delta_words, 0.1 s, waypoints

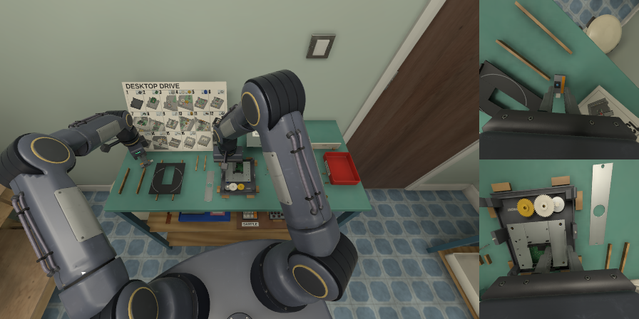R -43 695 451, 0 100 1, -100 0 0, 29. L -410 684 488, 0 100 0, -57 0 82, 19. Base. Head -15 54. Camera 724, 0 82 58, 100 0 0

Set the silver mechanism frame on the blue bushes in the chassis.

R down 6 tipaway 0 close 29 L right 0 tipaway 0 close 1 B500500500 E504500
